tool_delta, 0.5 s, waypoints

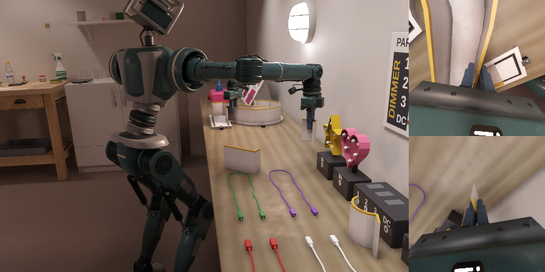R 398 369 1316, 0 100 0, 55 0 84, 5. L 141 424 1884, 0 100 0, -68 0 -73, 16. Base. Camera 494, -1 28 96, 100 5 0

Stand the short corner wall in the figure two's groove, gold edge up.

R509505443500500501502 L501507435500500498500 B500500500
